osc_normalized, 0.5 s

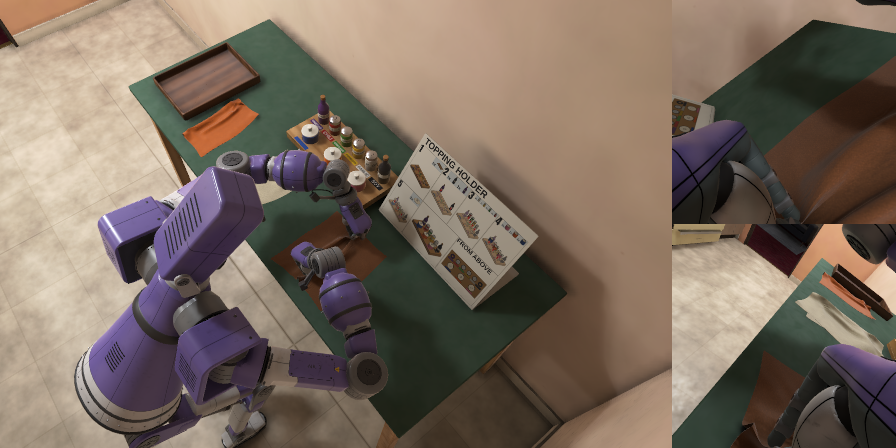R 406 -26 23, 1 1 -100, 1 100 1, 0, tips 15 27 124, 19 40 122, 6 45 63, -10 44 55. L 589 -35 24, 0 -1 -100, 1 100 -1, 0, tips 14 -32 124, 18 -41 122, 6 -45 63, -10 -43 56. Base. Camera 80 -618 1367, 31 42 -85, 79 -62 -1

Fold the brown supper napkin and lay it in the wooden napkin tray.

[0.000, 0.016, 0.107, -0.001, -0.001, 0.013, 1.00, 0.000, 0.000, 0.000, 0.000, 0.000, 0.000, 0.000, 0.000, 0.000, 0.000, 0.000, 0.000, 0.003, -0.016, 0.106, 0.000, 0.000, 0.000, 1.00, 0.000, 0.000, 0.000, -0.002, -0.022, 0.006, 0.000, 0.000, 0.000, 0.000, 0.000, 0.000, 0.000, 0.000, 0.000]
